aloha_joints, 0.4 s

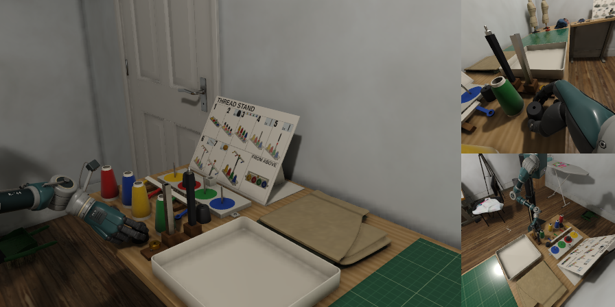R joints -38 15 12 111 -41 -61 150, 272 -453 814, 66 -30 -68, -41 -91 1, 38, tips 15 19 125, 24 70 126, 7 73 125, -10 40 66, -21 39 60. Torso joints 806. Base. Camera -473 -1095 1384, 84 41 -35, 43 -90 -2
[-0.662, 0.259, 0.205, 1.934, -0.715, -1.068, 2.610, 0.39, 0.015, 0.019, 0.125, 0.024, 0.070, 0.126, 0.007, 0.073, 0.125, -0.010, 0.040, 0.066, -0.021, 0.039, 0.060, 0.806, 0.000, 0.000, 0.000]

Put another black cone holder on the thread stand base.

[-0.670, 0.260, 0.212, 1.961, -0.702, -1.081, 2.591, 0.21, 0.016, 0.035, 0.121, 0.023, 0.062, 0.124, 0.007, 0.066, 0.123, -0.010, 0.040, 0.063, -0.020, 0.039, 0.057, 0.806, 0.000, 0.000, 0.000]
